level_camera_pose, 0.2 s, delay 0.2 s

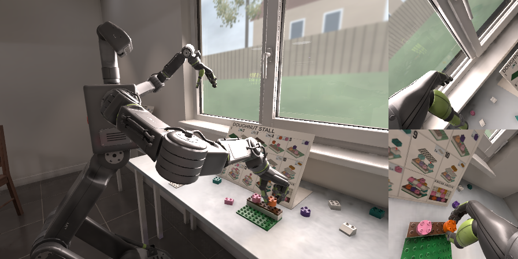R 260 404 631, 0 100 -1, 99 0 17, 23, tips 15 27 124, 24 66 125, 6 65 125, -10 43 56, -22 42 51. L 72 18 1226, 0 100 0, -93 0 -36, 96, tips 15 12 123, 21 -106 124, 4 -106 125, -13 -107 122, -28 -104 102. Base. Camera 1234, -1 22 97, 100 3 0
R565601408500600499599500517023t500500500i500500500m500500500r500500500l500500500 L518504556500600500407500464096t500500500i500500500m500500500r500500500l500500500 B500500500

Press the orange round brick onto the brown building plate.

R565602407500600499599500516009t504531488i498485495m499485494r500499500 L518504557
